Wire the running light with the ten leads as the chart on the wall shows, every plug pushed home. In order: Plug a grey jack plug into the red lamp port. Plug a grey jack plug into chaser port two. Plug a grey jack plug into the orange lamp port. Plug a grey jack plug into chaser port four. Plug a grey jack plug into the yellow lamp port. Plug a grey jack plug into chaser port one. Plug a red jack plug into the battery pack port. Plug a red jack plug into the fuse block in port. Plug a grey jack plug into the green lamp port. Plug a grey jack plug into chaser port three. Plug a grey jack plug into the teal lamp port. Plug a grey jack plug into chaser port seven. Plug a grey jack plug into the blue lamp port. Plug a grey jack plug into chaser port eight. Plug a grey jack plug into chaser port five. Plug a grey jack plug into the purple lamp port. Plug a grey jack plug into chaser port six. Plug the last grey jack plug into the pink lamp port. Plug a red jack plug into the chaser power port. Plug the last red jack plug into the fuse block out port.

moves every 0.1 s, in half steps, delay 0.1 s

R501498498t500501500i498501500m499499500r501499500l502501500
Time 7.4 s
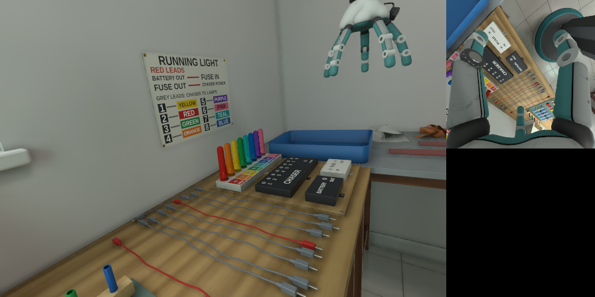C514 R589494391500600500441500419158t500410647i585472647m553572647r447572647l415472647e598358320

Rt500503500i495502501m497496501r503496501l505502501
Rt500526507i484505505m490487505r510487505l516505505
Rt500526506i484505504m490486504r510486504l516505504
Rt500526505i484505504m490486504r510486504l516505504
Rt500530500i484505502m490486502r510486502l516505502
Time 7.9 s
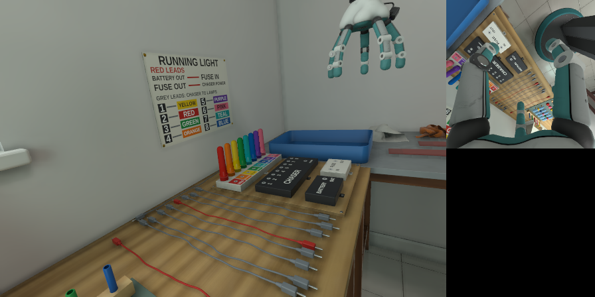C514 R589494391500600500441500419123t500437653i569478651m543559651r457559651l431478651e598358320

Rt500532496i484505502m490486502r510486502l516505502
Rt500533492i484505501m490486501r510486501l516505501
Rt500531488i484505500m490486500r510486500l516505500
Rt500529484i487504499m492489499r508489499l513504499
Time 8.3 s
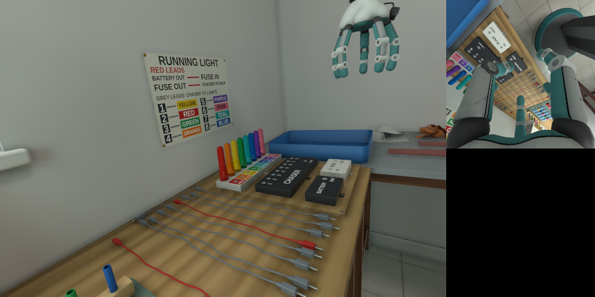C514 R589494391500600500441500419070t500476646i550483653m531543653r469543653l450483653e598358320

Rt500524485i491503498m494492498r506492498l509503498
Rt500519488i493502498m496495498r504495498l507502498
Rt500516490i494502498m497495498r503495498l506502498
Rt500514491i495502498m497496498r503496498l505502498
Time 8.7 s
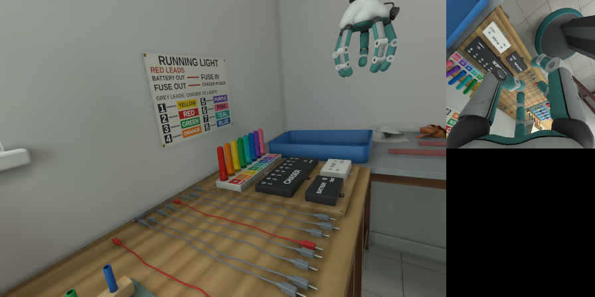C514 R589494391500600500441500419043t500505630i540487650m525534650r475534650l460487650e598358320

Rt500515484i495502497m497496497r503496497l505502497
Rt500516479i496502497m497496497r503496497l504502497
R502498496t500514482i496501498m498497498r502497498l504501498
Rt500509486
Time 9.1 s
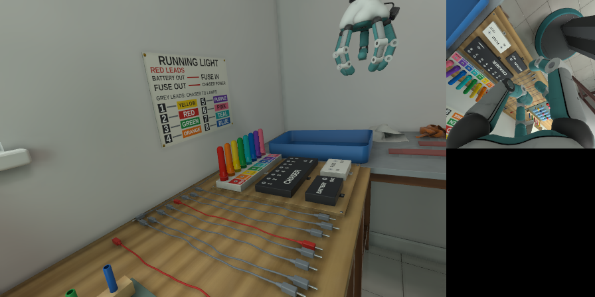C514 R589494391500600500441500419047t500522611i535489647m521529647r479529647l465489647e598358320

Rt500504490
Rt500501494
hold
B500499500
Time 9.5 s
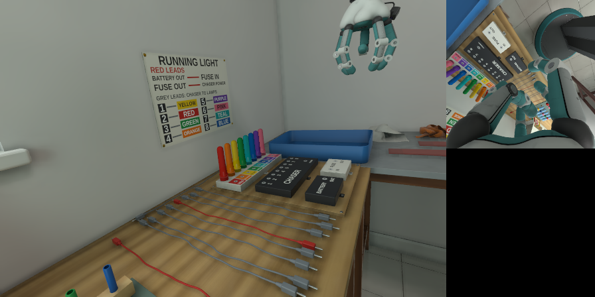C514 R589494391500600500441500419050t500528599i533489647m521529647r479529647l467489647e598358320

Rt500500501 B501490500
B503476500
B504461501
B505450501
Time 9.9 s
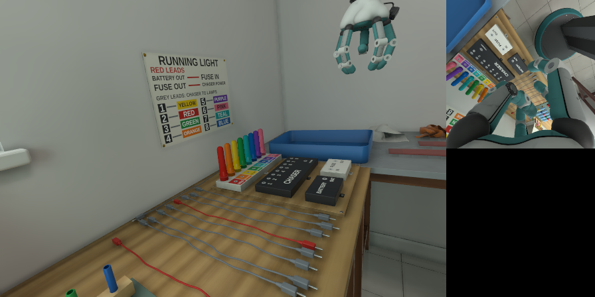C514 R591493396500600500442500419050t500528600i533489647m521529647r479529647l467489647e600358324

B506444501
B506445500
B505452500
B504463500
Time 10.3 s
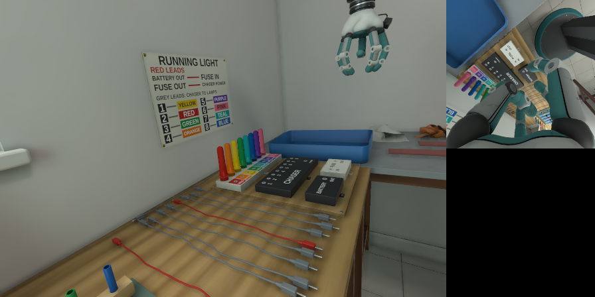C514 R604494417500600500442500419050t500528600i533489647m521529647r479529647l467489647e611358344

B502478501
hold
hold
hold
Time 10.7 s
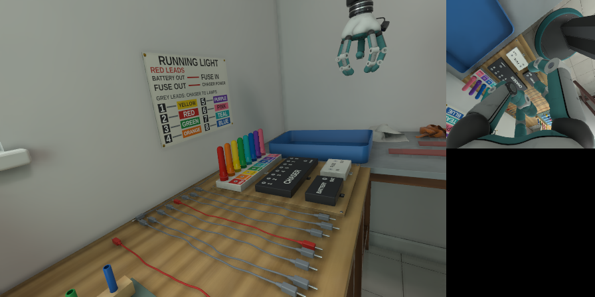C514 R607494423500600500442500419050t500528600i533489647m521529647r479529647l467489647e616358352

hold
hold
hold
hold
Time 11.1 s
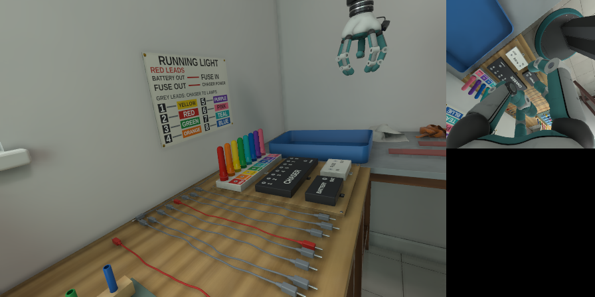C514 R607494424500600500442500419050t500528600i533489647m521529647r479529647l467489647e616358353

hold
Rm497495499r503495499
Rm496495501r504495501
Rm491488495r509488495
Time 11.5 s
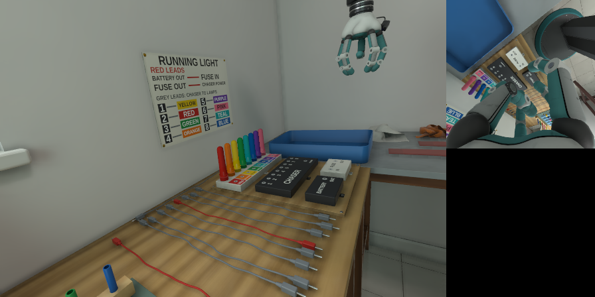C514 R607494424500600500442500419045t500528600i533489647m519526647r481526647l467489647e616358353

Rm491488494r509488494
Rm491488493r509488493
Rm492489492r508489492
Rm492489492r508489492
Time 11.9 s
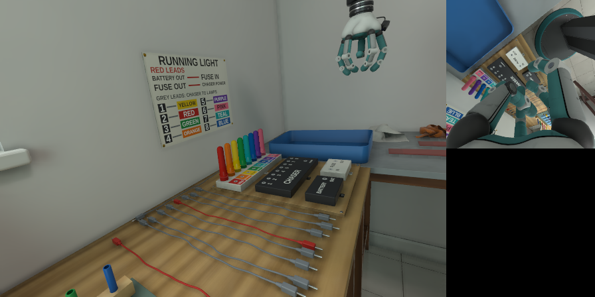C514 R607494424500600500442500419025t500528600i533489647m510514641r490514641l467489647e616358353

Rm493490491r507490491
Rm493490491r507490491
Rm492492490r508492490
Rm491493490r509493490
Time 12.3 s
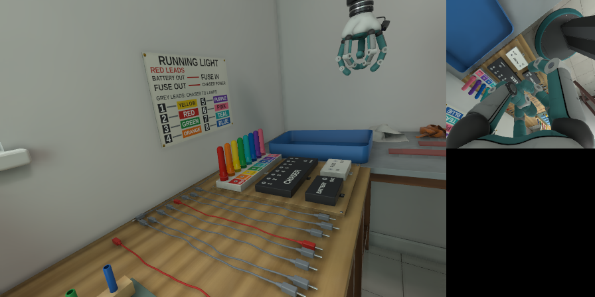C514 R607494424500600500442500419011t500528600i533489647m506502633r494502633l467489647e616358353

Rm490494490r510494490
Rm490494490r510494490
R501504498m490495490r510495490
R501514498m489495489r511495489e500516500
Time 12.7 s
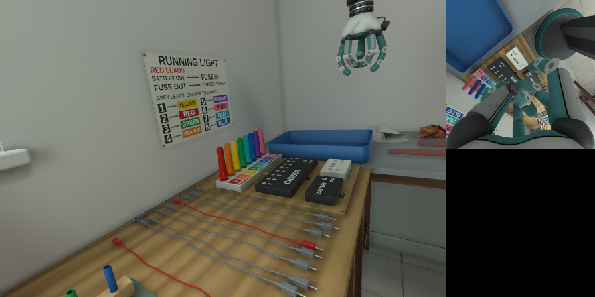C514 R607494423500600500442500419011t500528600i533489647m505496627r495496627l467489647e616359353

R501526498r511496489e501530498
R501536498m489496489r511496489e501540498
R501542498m488497489r512497489e499542502
R501552498e500546509
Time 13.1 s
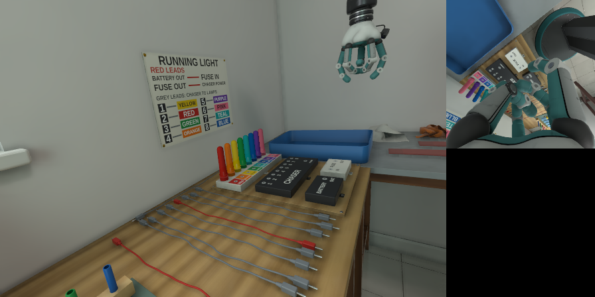C514 R607501423500600500442500419013t500528600i533489647m505494624r495493624l467489647e616364353

R501548498m488497489r512497489e499544506
R500542500e500542500
R501538498e501542498
R501538498m488498490r512498490e501542498
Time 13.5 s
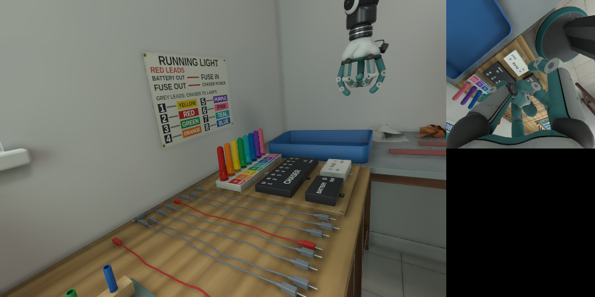C514 R607511424500600500442500419015t500528600i533489647m505493622r495492622l467489647e616373354

R501540498m488498489r512498489e500542500
R501542498e499542502
R501540498e500540500
R501536498m488498489r512498489e501540498
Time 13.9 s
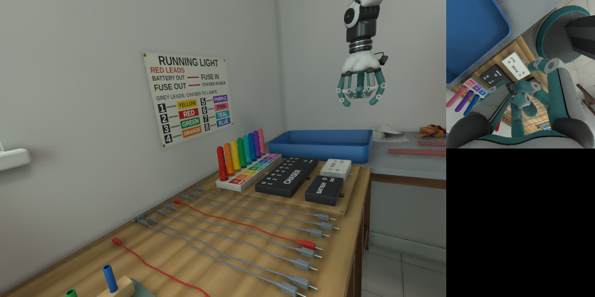C514 R607520423500600500442500419015t500528600i533489647m506492621r495492620l467489647e616382354

R501536498e501540498
R501538498e500542500
R500540500r511498489e500542500
R500540500m489498489e500542500
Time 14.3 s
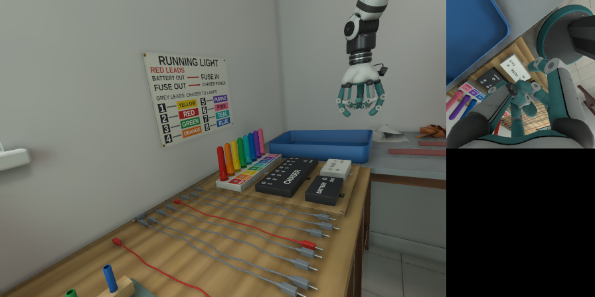C514 R607530423500600500442500419016t500528600i533489647m506492620r495491619l467489647e616393354

R501540498e500542500
R501540498r511498489e500542500
R501540498m489498489e500542500
R501538498e501540498
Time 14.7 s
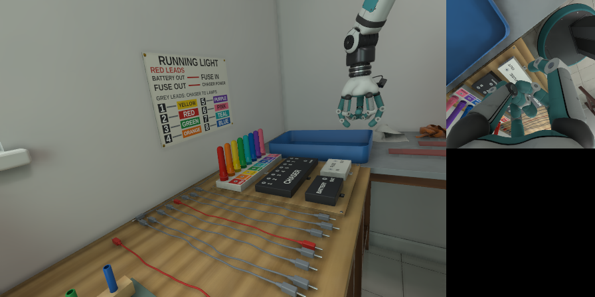C514 R607539423500600500442500419017t500528600i533489647m506491618r495491617l467489647e616402354

R501530498r511498489e501538494
R501520498e502528492
Re500514496
Rm489498489
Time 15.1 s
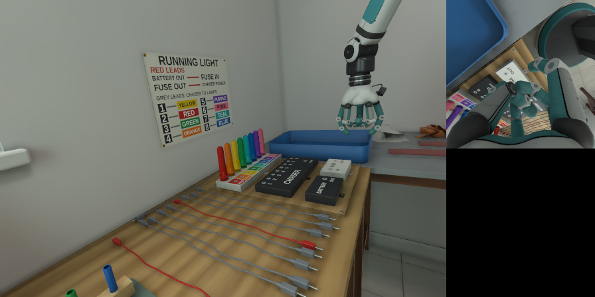C514 R607544423500600500442500419017t500528600i533489647m506491617r495490617l467489647e616408353

hold
Rt500500501
hold
Ri494502499l506502499
Ri494502501l506502501
Ri494502501l506502501
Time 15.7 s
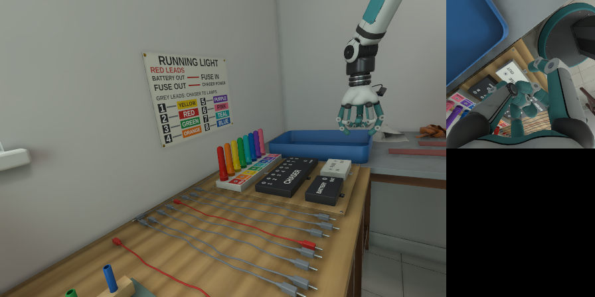C514 R607544423500600500442500419017t500528599i531490647m506491617r495490617l469490647e616408353

Ri493502501l507502501
Ri491503499l509503499
Rr511499489
hold
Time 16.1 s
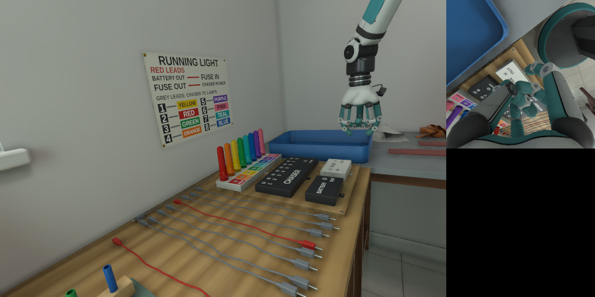C514 R607544423500600500442500419017t500528600i524492648m506491617r495490616l476492648e616408353

hold
hold
hold
R494494490
R486486476
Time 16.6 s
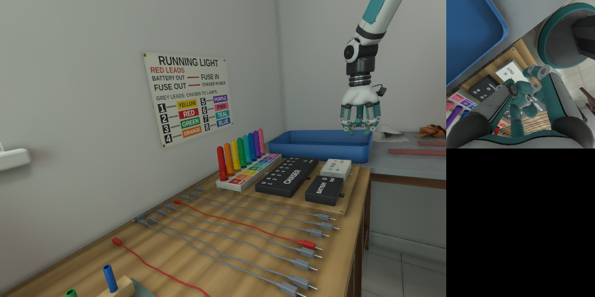C514 R607544423500600500442500419017t500528599i519494647m506491617r495490616l481494647e616408352

R463480450
R443478428
R426480414
R418484412
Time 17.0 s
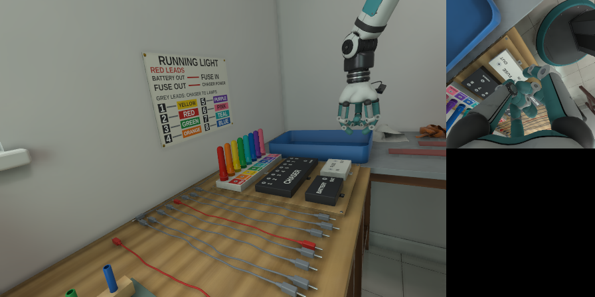C514 R600540414500600500442500419017t500528599i519494647m506491617r495490616l481494647e615405344

R411490417
R405494423
R399500431
R395502438
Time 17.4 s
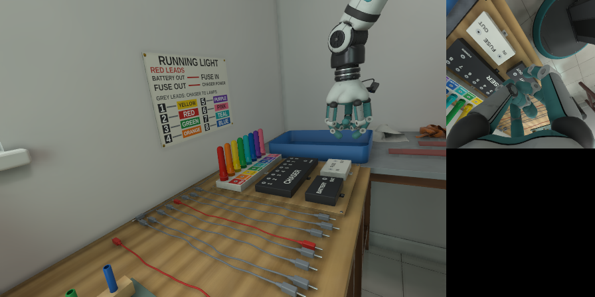C514 R581538396501600501442501419017t500528599i519494647m506491617r495490616l481494647e611402333

R392508448493496496500
R389510458489490492500
R384514471484486484500
R383518480483484477500
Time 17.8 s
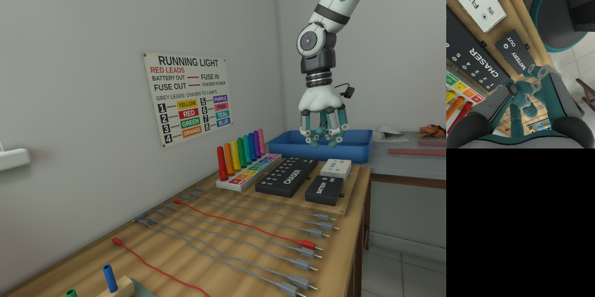C514 R555539383506600496446500416017t500528599i519494647m506491617r495490616l481494647e597405336

R384524491488480473500
R386526500492478468500
R389528508499476468500
R392530514508474468500
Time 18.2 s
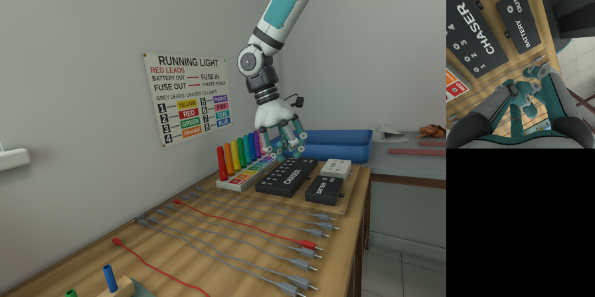C514 R533544382527596490457503410017t500528599i519494647m506491617r495490616l481494647e579416343

R397532521517472473500
R400534530521468477500
R405536537527466483500
R411536542533462490500
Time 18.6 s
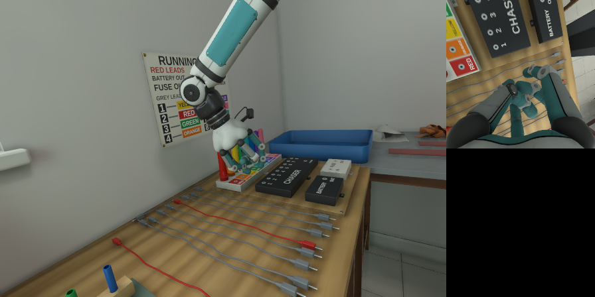C514 R508552388549587511483522404018t500528599i519494647m506491617r495490616l481494647e552442344

R417536548534458500500
R422536551534456509500
R428536557532452517500
R431536560528448524500
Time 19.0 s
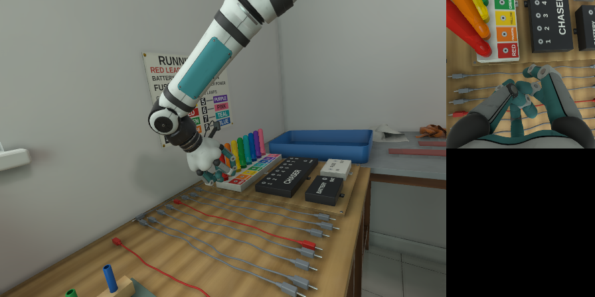C514 R489560399540580545510545411018t500528599i519494647m506491617r495490616l481494647e544454341

R438534564519444531500
R445532563513440534500
R453528561505438537500
R462526552496438537500
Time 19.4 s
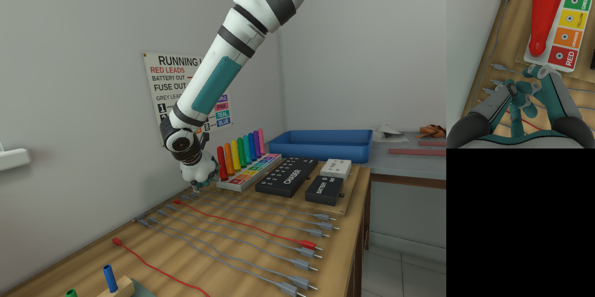C514 R476567411506577563530559425018t500528599i519494647m506491616r495490616l481494647e546453343

R479518539491448529500
R493510521489462521500
R500504509491476513500
R504500502494488506500
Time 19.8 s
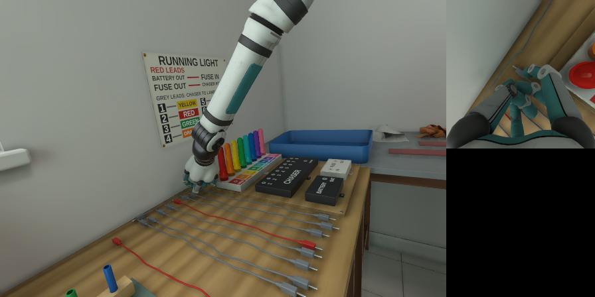C514 R469571419468577555543563436018t500528599i519494647m506491616r495490616l481494647e551449351

hold
hold
R504498502
hold
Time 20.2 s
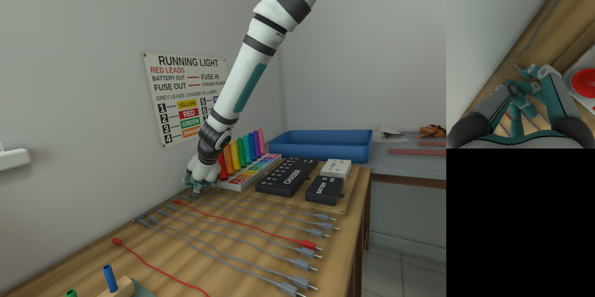C514 R469572419464578552545563437018t500529599i519494647m506491616r495490616l481494647e552448352

hold
hold
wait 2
R504496502
hold
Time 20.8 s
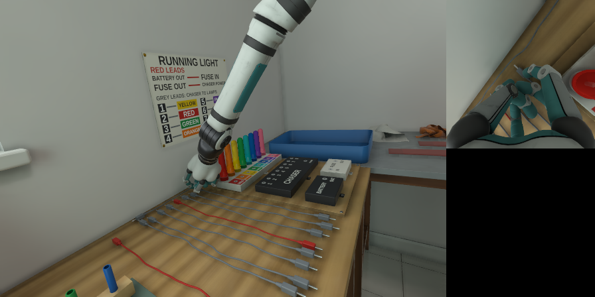C514 R469572420464578551545563437018t500528599i519494647m506491616r495490616l481494647e552449352

hold
R504498500
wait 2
R502504501
R500512504
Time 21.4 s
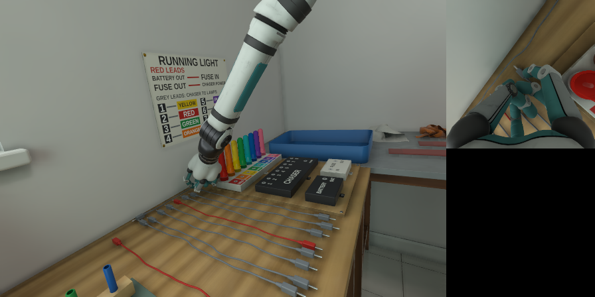C514 R469572420464578551545563437018t500528599i519494647m506491616r495490616l481494647e552449353

R499518506
R499520506
R500514504
R501506503
